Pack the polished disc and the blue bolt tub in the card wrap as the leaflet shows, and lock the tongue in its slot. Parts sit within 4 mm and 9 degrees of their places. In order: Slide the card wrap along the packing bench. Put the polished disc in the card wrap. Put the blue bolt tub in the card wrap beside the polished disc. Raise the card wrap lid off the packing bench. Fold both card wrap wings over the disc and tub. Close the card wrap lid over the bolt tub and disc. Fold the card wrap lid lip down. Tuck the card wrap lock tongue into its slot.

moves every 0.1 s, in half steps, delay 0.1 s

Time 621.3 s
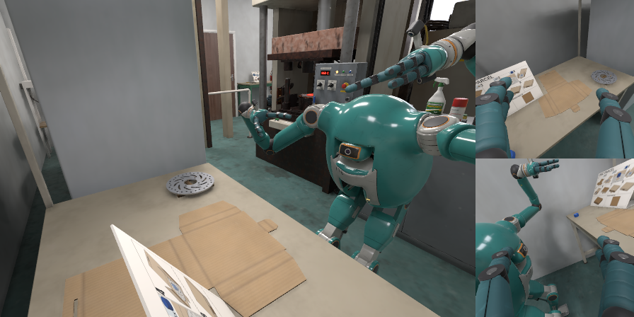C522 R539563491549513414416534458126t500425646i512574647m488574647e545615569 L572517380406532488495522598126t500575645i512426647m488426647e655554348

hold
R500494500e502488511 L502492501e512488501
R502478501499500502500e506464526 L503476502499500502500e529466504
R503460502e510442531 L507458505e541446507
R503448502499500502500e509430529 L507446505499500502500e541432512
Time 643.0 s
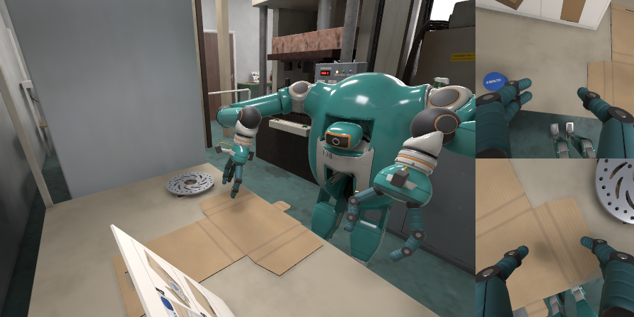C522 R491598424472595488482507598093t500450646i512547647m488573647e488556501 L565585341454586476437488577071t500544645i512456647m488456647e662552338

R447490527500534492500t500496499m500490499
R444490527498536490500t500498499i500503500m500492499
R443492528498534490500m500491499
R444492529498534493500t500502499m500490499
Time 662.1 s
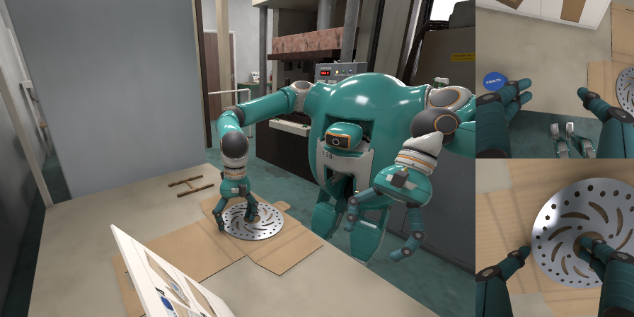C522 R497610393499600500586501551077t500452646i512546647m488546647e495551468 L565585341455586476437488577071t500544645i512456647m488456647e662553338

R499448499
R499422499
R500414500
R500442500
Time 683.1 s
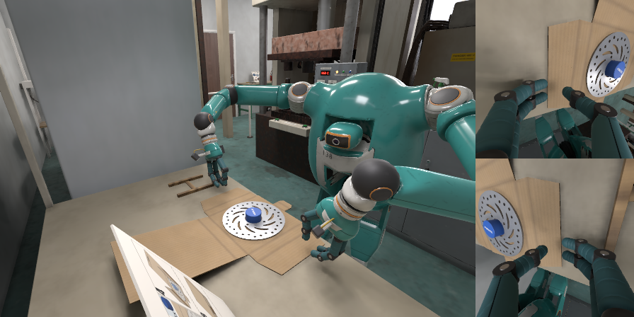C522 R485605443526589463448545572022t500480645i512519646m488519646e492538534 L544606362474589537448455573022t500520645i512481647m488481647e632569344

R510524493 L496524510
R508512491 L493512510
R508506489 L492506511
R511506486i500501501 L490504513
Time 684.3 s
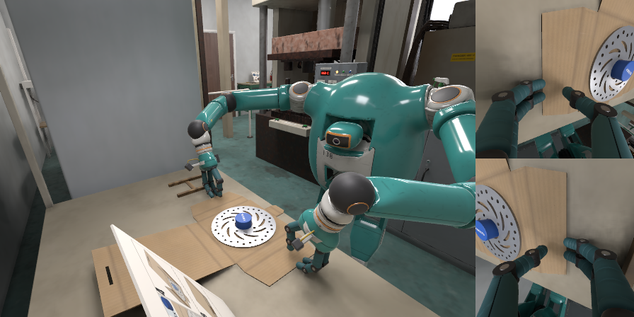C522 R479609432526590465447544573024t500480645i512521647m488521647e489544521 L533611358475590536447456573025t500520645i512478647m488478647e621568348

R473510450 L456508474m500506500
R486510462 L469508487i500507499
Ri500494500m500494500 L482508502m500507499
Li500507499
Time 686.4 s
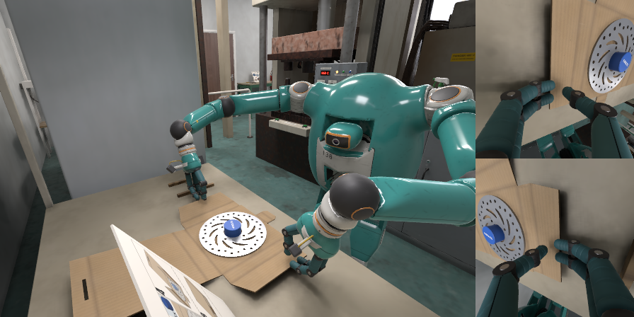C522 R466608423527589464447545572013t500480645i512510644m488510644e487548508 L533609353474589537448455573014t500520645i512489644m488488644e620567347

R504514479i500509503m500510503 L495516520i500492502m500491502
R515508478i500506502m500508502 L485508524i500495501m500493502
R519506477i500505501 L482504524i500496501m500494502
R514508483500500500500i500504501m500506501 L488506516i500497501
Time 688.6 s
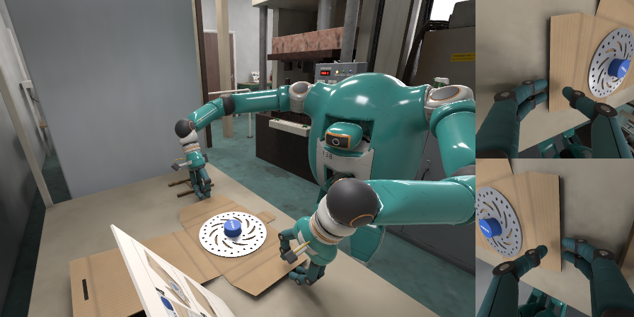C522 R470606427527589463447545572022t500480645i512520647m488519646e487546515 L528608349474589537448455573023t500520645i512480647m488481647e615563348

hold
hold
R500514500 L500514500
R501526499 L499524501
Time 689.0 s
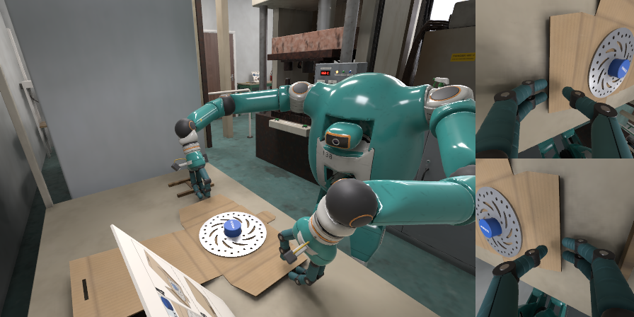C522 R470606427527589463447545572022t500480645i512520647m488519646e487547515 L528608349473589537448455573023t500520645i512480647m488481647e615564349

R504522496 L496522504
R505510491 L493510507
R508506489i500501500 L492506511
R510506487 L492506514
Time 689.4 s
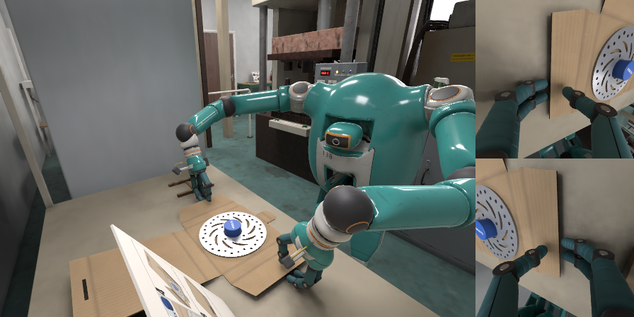C522 R471609427526589463447545572021t500480645i512518646m488519646e488548514 L527611350473589537448455573022t500520645i512481647m488481646e614565349

R511504486m500501501e498496490 L490504513
R510502487i500502501 L490502513
R507492490i500503501 L493494510
R508484491m500502501 L495484509
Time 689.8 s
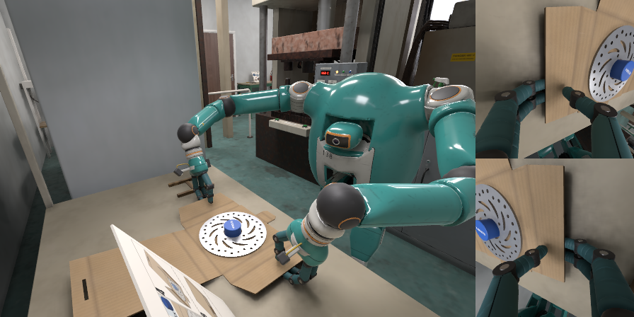C522 R473610424526589464447545572021t500480645i512518646m488518646e487547513 L526611352474589537448455573021t500520645i512482646m488482646e613565350

R507474490 L495472509i500499500m500499500
R508468489i500499500 L492468511
R511470486m500499500 L488470516
R512474481 L488474519i500501499
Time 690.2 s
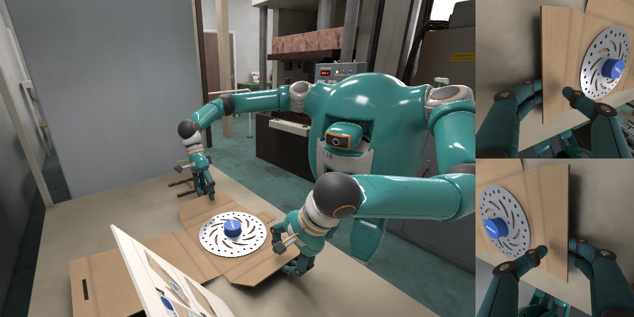C522 R475604422527589464447545572024t500480645i512521647m488521647e487545512 L524605355474589537448455573024t500520645i512479647m488479647e611562350

R510482487i500497499 L492484514i500502499m500502499
Rm500497499 L497494506i500503499
R501500499i500496499 Li500504499m500503499
Rm500496499 Lm500504499
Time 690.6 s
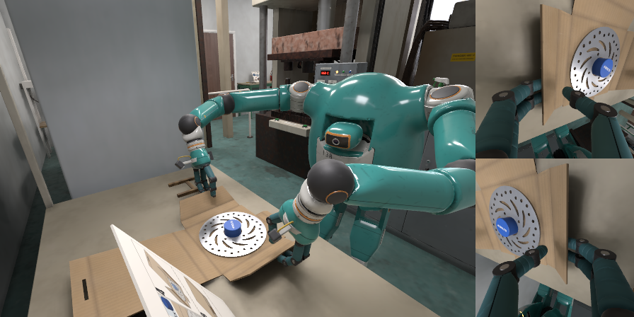C522 R476601420527589464447545572024t500480645i512521647m488521647e487544511 L523603357474589537448455573025t500520645i512478647m488479647e611561350

R500502500i500496499 L501502499i500504499
R495516509i500496499m500496499 L505516491i500505499
R489530517i500496499 L511532483m500504500
R488538519i500496499 L512538481i500504500
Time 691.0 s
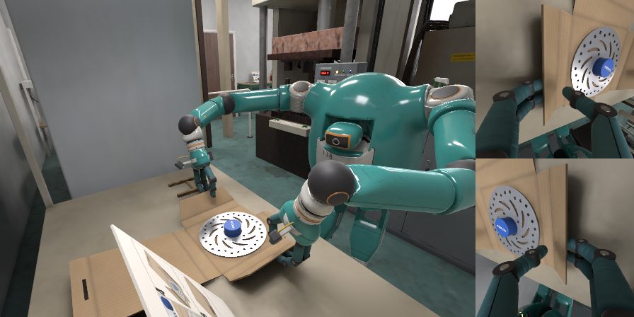C522 R476602421527589464447545572023t500480645i512520647m488520647e487544511 L523604356474589537448455573023t500520645i512480646m488480646e611562350

R488536513 L512536487
R480526498 L521524501m500500499
R471512484i500500499m500501500 L529512514i500499500m500498500
R473502479i500502500 L524504518i500498500
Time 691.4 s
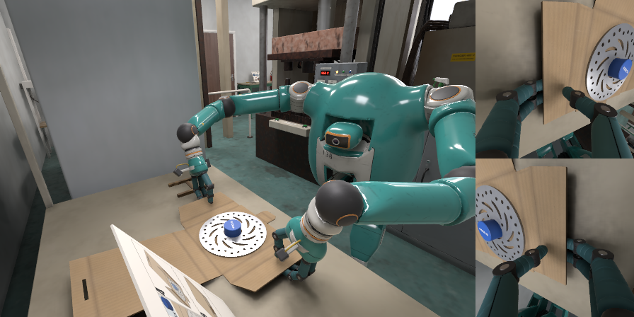C522 R472609423527589463447545572020t500480645i512517646m488517646e487548511 L527611354474589537448455573020t500520645i512483646m488483646e614565350

R480502481m500502500 L519502518
R494502483i500502501 L507502518i500498500e507514501
R504502484m500502501 L496502516
R507502490m500502501 L492502511m500498501
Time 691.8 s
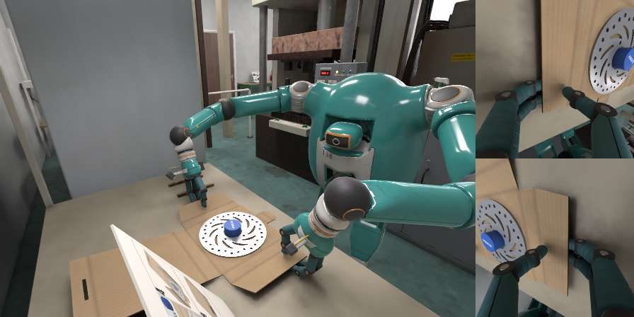C522 R468610418527589464447545572021t500480645i512518646m488518646e487549505 L531611358473589537448455573021t500520645i512482646m488482646e619568348

Rm500502501
Ri500501501 Li500499501m500498501
Ri500502501m500502501
Rt500504500i500497500m500497500 Lt500496500i500503500m500503500
R499504501i500495500m500496500 L500504497t500495500i500505500m500504500
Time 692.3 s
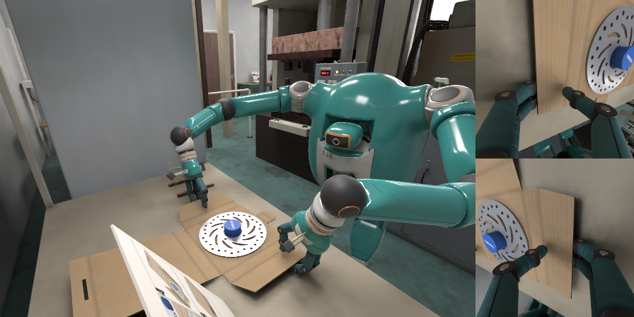C522 R469609417527589463447545572022t500480645i512519646m488519646e487549504 L530611359474589537448455573022t500520645i512481646m488482646e618568349

R497504503t500505500m500496500 L501504496m500505500
R497502503t500505500i500501500m500496500 L501502496t500495500i500504500m500504500
R499500501t500505500m500496500 L501500499t500495500i500504500m500504500
R501500499t500505500m500496500 L499498501t500495500i500504500m500504500
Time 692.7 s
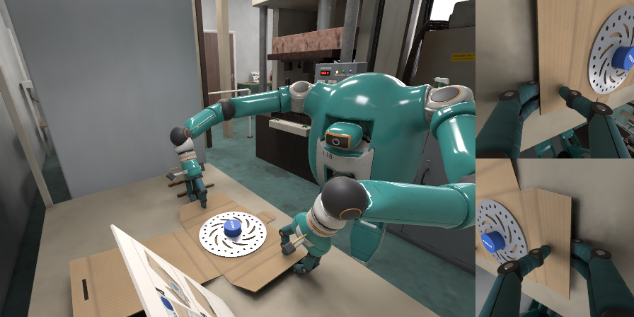C522 R468610418527589464447545572011t500486645i512515646m488514646e487549505 L530612358474589537448455573010t500514645i512486646m488487646e619569349

R506500494t500505500m500501500 L494498506t500495500i500499500m500501500
R514500483t500501500i500501501m500499500 L486500517t500496499i500503499m500503499
R519500474501500501500t500508496i500492498m500491497 L481500526499500499500t500488494i500512495m500511495
R516494474509500505500t500515491i500485494m500482492 L481492526491500495500t500482489i500520491m500519491
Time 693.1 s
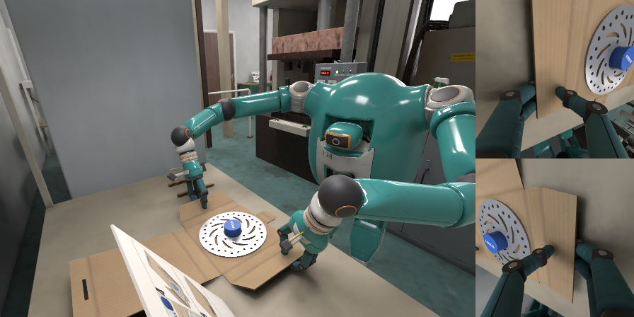C522 R470610415527589464447545572008t500491645i512516646m488515647e487549504 L528611361474589537448455573004t500508645i512487647m488488647e618568349

R514484480514500511500t500521487i500482492m500478490 L485484522484500490500t500482489i500521490m500520490
R515478478522500518500t500516491i500484493 L482480524478500485500t500485492i500522490m500521490
R519480474527500521500i500483493m500479490 L479482530474500481500t500486493m500521490
R525486466529500519500 L475488534473500479500t500487493
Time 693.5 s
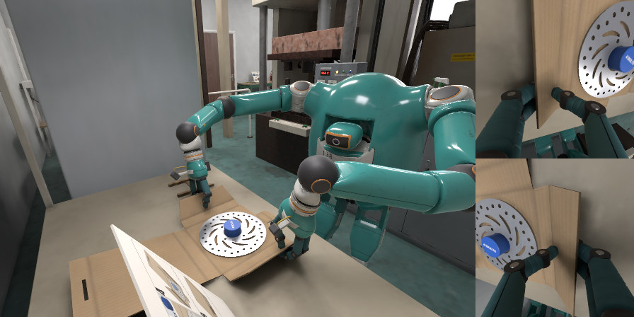C522 R473607412517596476444529577000t500498641i512512645m488511646e487546497 L526608364483596524444470577000t500503641i512489646m488489645e611564351

R526494464526498519500t500513493m500478490 L473496540474502481500i500522490
R521502470516498512500t500515491i500484493m500481491 L478502532483502489500t500484490i500519491m500519491
L486506520
hold
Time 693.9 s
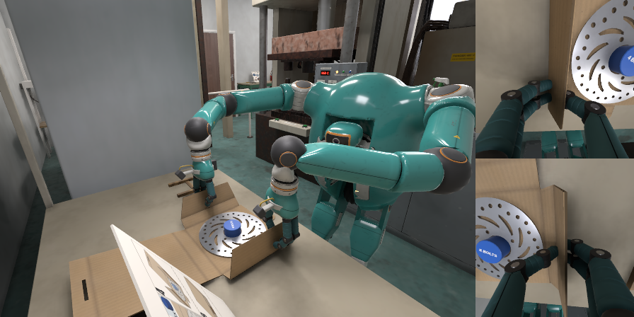C522 R475604409505600492442509581000t500499641i512513645m488513646e488541485 L523607368494600507442491581000t500505643i512489646m488489645e600557356

hold
hold
R500506500494498494500t500507496i500491497m500489496 L497502503506502503500t500490495i500510497m500510497
R490502513491498492500t500499500i500499500m500499500 L504500496t500501500i500501500m500501500
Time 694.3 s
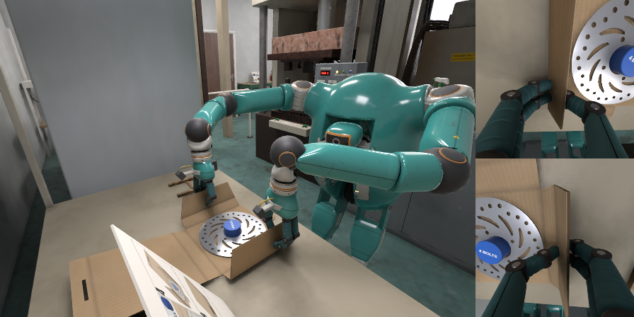C522 R475604408505600492441509580000t500500640i512514645m488513646e488541485 L523607368494600507442491581000t500505643i512489645m488489645e600557356

R489500514490500493500i500501500m500501500 L507496493507502504500t500501500i500499500m500499500
R492492511491500495500 L506490494506500506500t500502500i500499500m500499500
R492484511491500495500i500499499 L506486494504500504500t500501500
R492482511491500495500m500498499 L504482493503500503500i500501499
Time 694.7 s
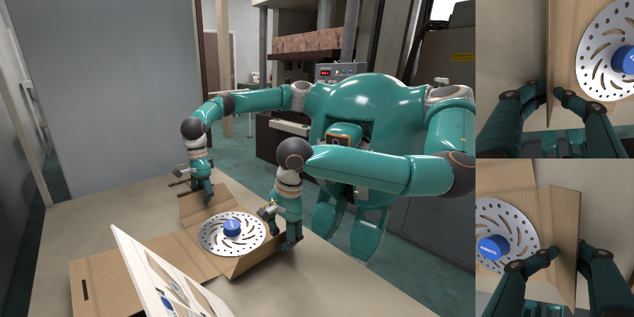C522 R473604411510598486442517579001t500498641i512516646m488516647e487542490 L525606366492599511442486581003t500506643i512486646m488487646e603558354

R492484511494500494500i500497499 L504482493504500501500m500501499
R493486510494500494500m500497499 L504484496506500503500
R496490507i500497499 L503492497i500502499
Ri500497499m500497499 L501498499m500502499
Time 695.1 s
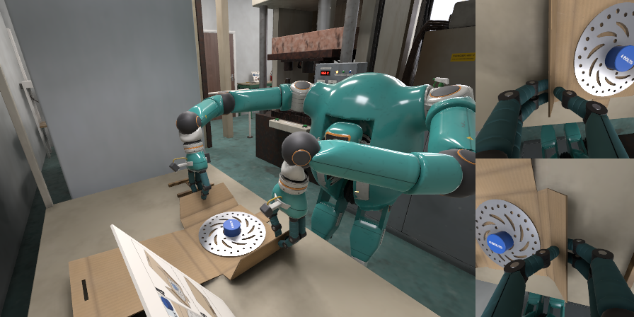C522 R472600413514597481443524578000t500498641i512516646m488515646e487541495 L525602365490598514443483580003t500507643i512486646m488487646e605557352

Rm500497499
Ri500496499m500496499 Li500502499
Rt500495503i500498500 Lt500500502i500499500m500498501
R499500501503500503500t500504499i500492498m500490497 L503500500t500499502i500498501
R496498502507498504500t500513492i500486494m500484493 L503502500500498500500m500498501
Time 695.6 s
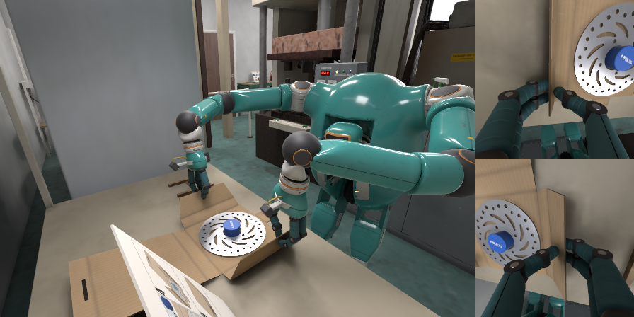C522 R472600413514597481443524578001t500497641i512515646m488515646e487541495 L525602365490598514443482580003t500507644i512486646m488486646e605557352

R497498500507498504500t500518489i500484493m500483492 L503502500t500499499i500502499m500502499
R497498500506500506500t500518489i500484493m500483492 Lt500492495i500509497m500509497
R500496500507500507500t500517490 L501500501499500499500t500484490i500516494m500516494
R501496499509500505500 L500500503497500497500t500481487i500519492m500518492
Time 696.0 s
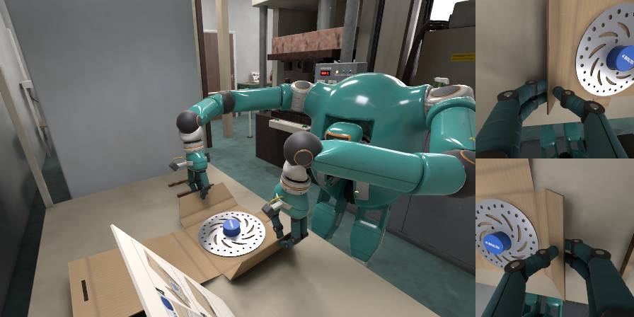C522 R471600413511598485441518579000t500498641i512512645m488512646e487540493 L526602365490598514442482580001t500504644i512486646m488486646e606557352

R503496497510500507500 L499500501497500497500t500482488i500517492
R506496494511500508500 L497502503496500496500t500481488i500517492m500517492
R510496487511500508500 L493502510491500495500t500482489
R514498480510500507500 L489504517490500493500
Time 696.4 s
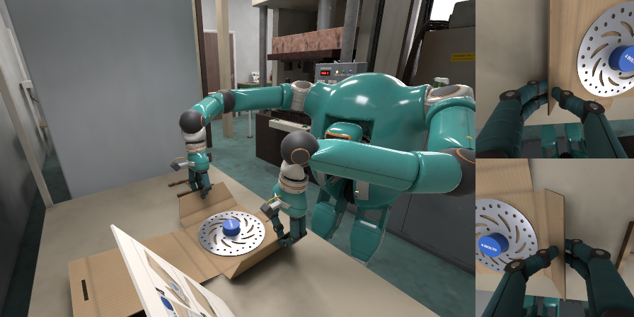C522 R472599413506600493440509580000t500498641i512512645m488512646e487538489 L526602365492599512442486580000t500502642i512488645m488489645e604556353

R515500478509500508500 L489504517491500495500
R517504480507500507500 L489504514491500495500
R517510480506500503500 L489506514494500494500
R515516481504500501500 L489506517494500494500
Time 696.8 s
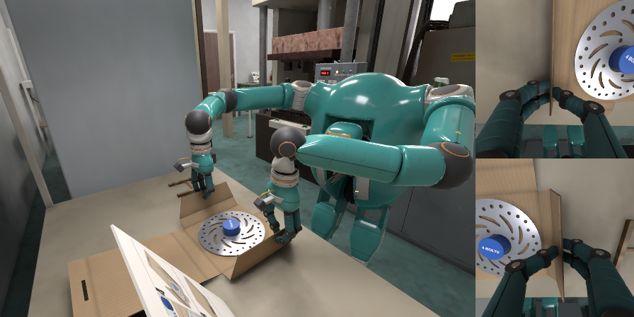C522 R474598410499600500440500580000t500499641i512512645m488512646e489537483 L524602367497600504441495581000t500503642i512488645m488489645e599554356

R515520481504498501500 L489508517494500494500
R515520481501498501500 L489508517496502496500
R511514486 L493506510497502497500
hold
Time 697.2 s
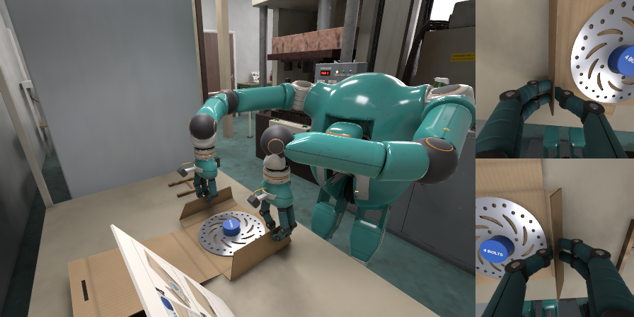C522 R476601406497600503440495580000t500497643i512512645m488512645e490538477 L522603370501600498441502581000t500503643i512489645m488489645e594553359

Rt500520487i500486494
L499504504501500501500
hold
hold
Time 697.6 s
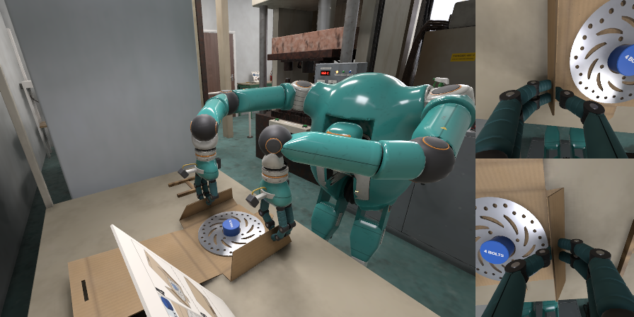C522 R476601406497600503440495580000t500497643i512512645m488512645e490538477 L522603370501600498441503581000t500503643i512489645m488489645e594553359

R503498494499498499500 L497494506
R503492491 L496486510503498500500
R505488489 L492480514
R510488487 L488478519
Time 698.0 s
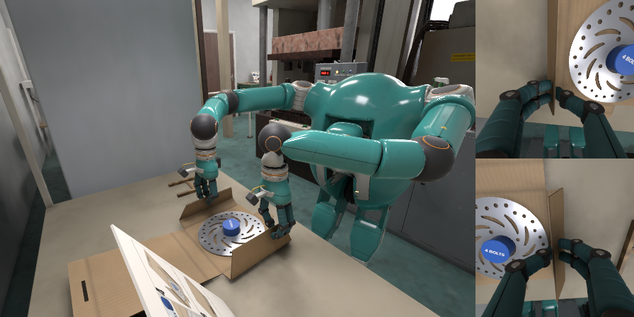C522 R476600406497600504440495580000t500497643i512512645m488512645e490537477 L522602371502600498440503580000t500504643i512489645m488489645e594552360

R512486484499498499500 L484478523500500500500t500480487i500516493m500516493
R517488480500498500500 L481482529497500500500
R519492474501500501500 L477490533496502499500
R521498473503500503500 L477496533496502496500
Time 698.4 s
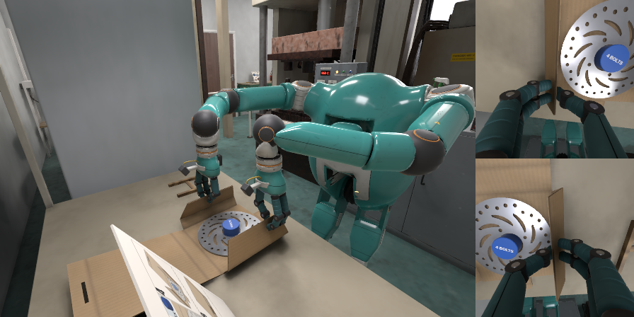C522 R478597403496600504439494579000t500497643i512512645m488512645e491536474 L519598375502600497440504580000t500504644i512489645m488489645e590549363

R514500483 L485500522
hold
L497502506501500501500
hold
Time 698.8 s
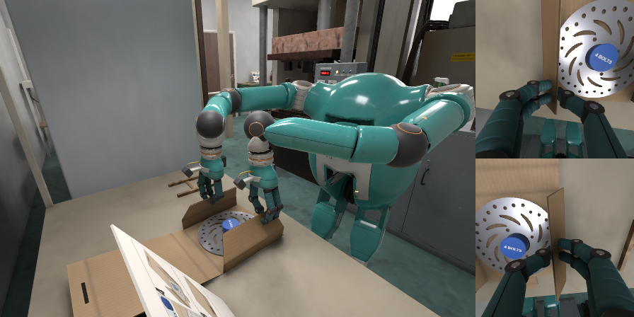C522 R480596400495600506440492579000t500496643i512512645m488512645e493536470 L516597378505600494440508580000t500505644i512488645m488489645e586547367

R503500497496500496500t500516490i500490497m500487496 L499502504506500503500t500483490i500512495m500512495
R492498509487498488500t500506497i500496499m500496499 L510498493514498511500t500494497i500504499m500504499e528522471
R479496522476496479500t500499500i500501500m500501500 L519496480526498519500t500501500i500499500m500499500
R481496520470496477500t500498500i500502500m500502500 L519496480530498523500t500502500i500498500m500498500
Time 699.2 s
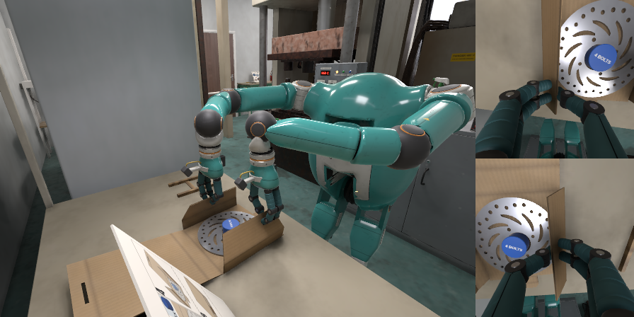C522 R480596401498600503439497579000t500496644i512512645m488513646e492536473 L517597377502600497439503579000t500505644i512488645m488489645e588549365

R489494512470498477500t500497500i500503500m500503500 L512496487530500523500t500503499i500497500m500497500
R493492507470500477500t500497500i500503500m500503500 L508496491532500522500t500503500i500496500m500497500
R499492504471500475500t500490500i500506500m500505500e491512550 L503494494532500522500t500511500i500494500m500494500
R501492501471500475500t500490501i500506501m500506500 L500494500529500522500t500510501i500494501m500493501
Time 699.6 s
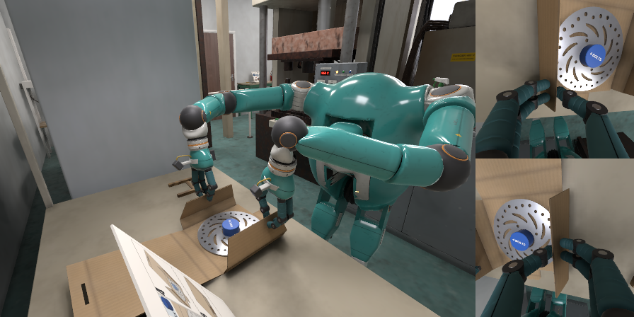C522 R477594404515597481439525576007t500492644i512516645m488517646e488540487 L519595375485597520441475576007t500509644i512484646m488485645e601556355

R503492497474500478500t500492501i500505501m500505500 L497494503526500522500m500493501
R503496497483500486500t500496501i500502501m500503501 L499496501517500514500m500495501
Lm500499500
Rm500499500 Lm500502500
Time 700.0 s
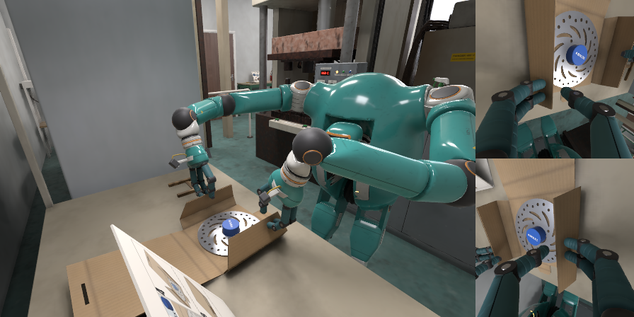C522 R478592403529589464445546569023t500482645i512523646m488523646e487543494 L519594375471588537446453570023t500518645i512478647m488477646e608562352

Rm500498500 Lm500505500
R501502499t500492500i500506500m500505500 L499500501t500507500i500494500m500498500
R507502490t500484501i500517500m500515500 L493502510t500516500i500484499m500488500
R514504480t500484500i500520499m500519499 L485504522t500516501i500486500m500484500
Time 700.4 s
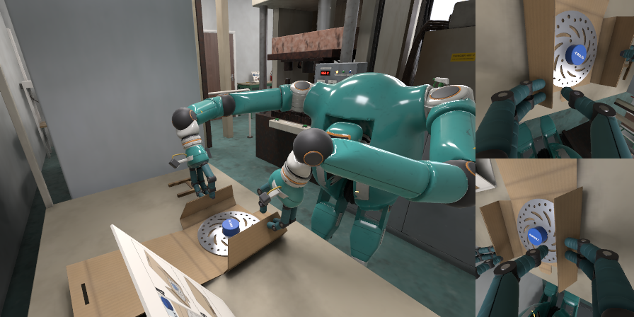C522 R478592403529588463445547569027t500480645i512524647m488524647e487543494 L519594375471588537446453570025t500520645i512476647m488478647e608562352

R521510473t500490500i500514499m500517498 L478510529500498500500t500510500i500493500m500486499
R525516468i500504500m500511499 L475516532i500499500m500490499
R525520468i500499500 L475522532i500502500m500496500
R521524473i500497501m500496501 L479524527m500503500
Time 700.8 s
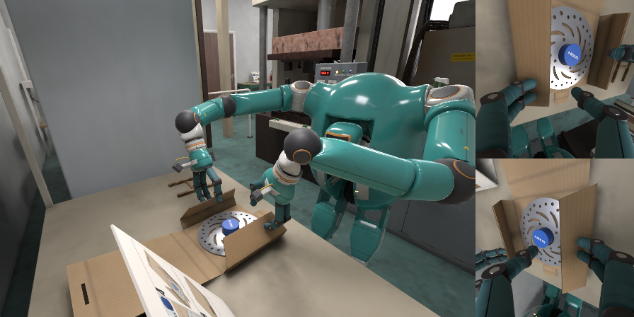C522 R482594397529588464445547569061t500465646i512542646m488544646e488544489 L515595381471588537445453569055t500535646i512464646m488462646e604563355

R519528477i500497501m500490501 L482526522
R515528481m500489501 L485526519m500506501
R512526484i500497500m500490501 L488524516
R507520490i500497500m500496500 L490520510m500502501
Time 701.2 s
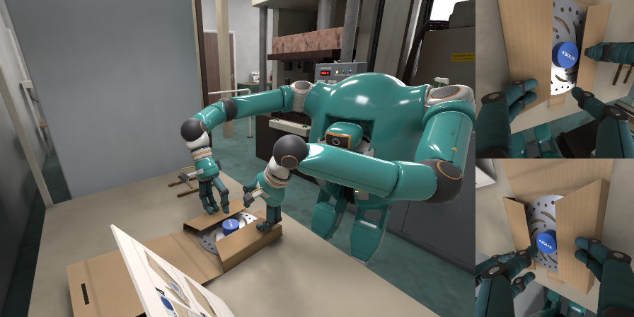C522 R486599392529589464445547569056t500465646i512538647m488537646e489547485 L511601386471588537445453569052t500535645i512466646m488465646e600564359

R504508496m500499500 L496508504i500499500
R499496501m500501500 L501496499
Ri500502501 L501492496
R497498503m500502500 Lm500499501
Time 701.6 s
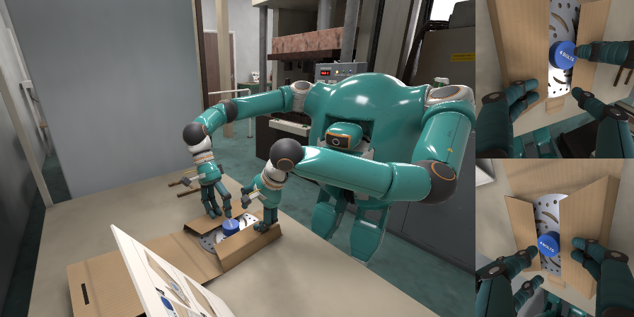C522 R487600391529588464445547569052t500465646i512534646m488533647e489547484 L509602388471588537445453569050t500535645i512467646m488468647e600565359

R499500501500498500500i500503501 Li500498501m500498501
Ri500504500 Li500497501
Lm500497500
Ri500505500 Lm500497500
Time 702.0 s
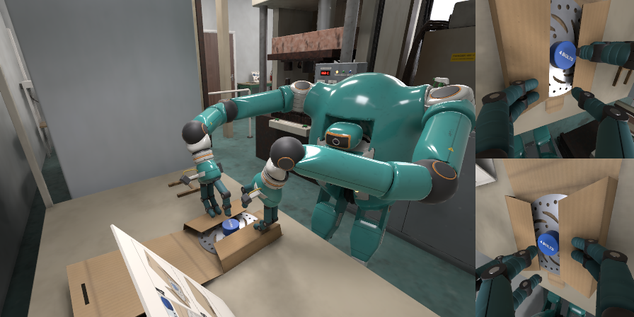C522 R487600391529588464444547569052t500465646i512534647m488534647e489547484 L510601387471588537445453569051t500535645i512467647m488468647e599565359

R499502501m500502500 L501502501494500500500t500508500i500489500m500489500
R494504506i500505501 L500500506483500503500t500516500i500478499m500478499
R492504509 L500500508476500505500t500522500i500468498m500467498
R490502510i500506501 L500502511473498505500i500470497m500468497
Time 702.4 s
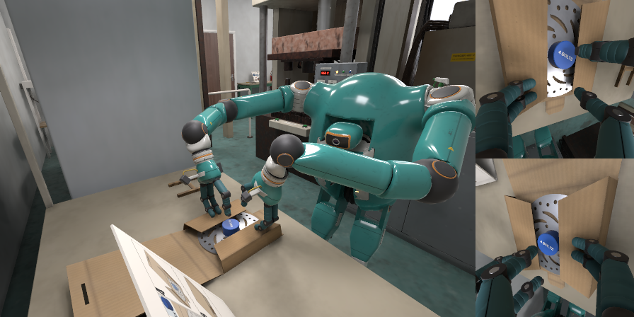C522 R487600392529588464444547568052t500465646i512534646m488534646e489547485 L509601388470590532446456572065t500542646i512459647m488461647e599564359

R492502509 L500506508472496503500i500477496m500473496e494498503
Ri500507501 L500506508472496503500i500486497m500481496
Rm500503501 L499506510473496505500i500503501m500486496
Ri500508501 L496504510475496506500i500512503m500492497
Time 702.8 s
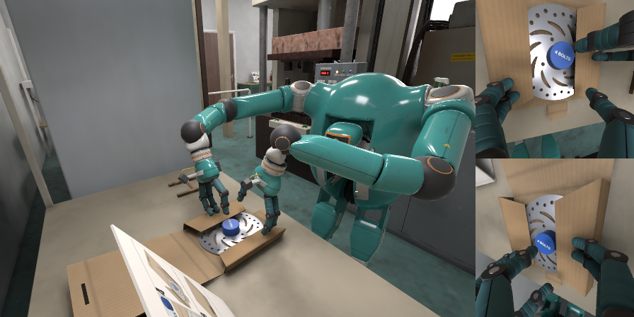C522 R486599393529588463444547568052t500465646i512534646m488534646e488547486 L509601391467593512445470578109t500558646i512429644m488435645e598563360

L496506510475494506500i500513503m500497499
Ri500508500 L496506510473494505500m500502500
L496506510473494505500m500505501
Ri500508500 L495506511475492506500i500502500m500508502
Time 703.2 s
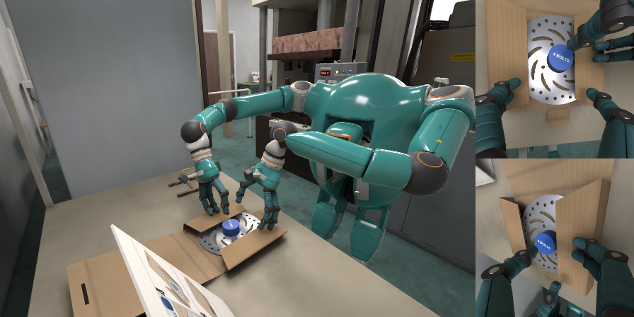C522 R486599393529588464444547568053t500465646i512535647m488534647e488547486 L509602392463593492443484581107t500559645i512440647m488428643e595561362

Ri500508501 L495508511477492506500m500510503
Rm500502500 L495508511477492506500m500511503
L493506510476490508500m500511503
L492506509475490506500m500510502
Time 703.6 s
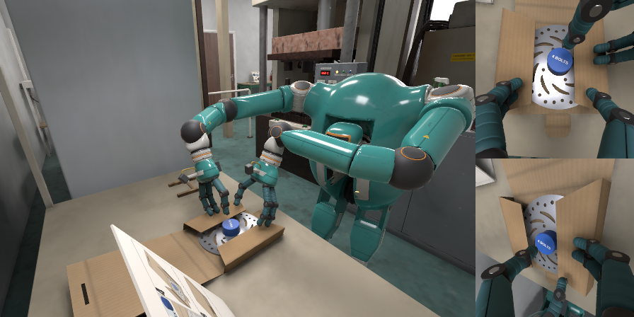C522 R486599393529588464444547568054t500465646i512536646m488535647e488547486 L508603394460588472439497579102t500559645i512442647m488436645e590560366

L492504506482492505500m500508502
Lm500506501
L499502499m500505501
L499502499500500500500
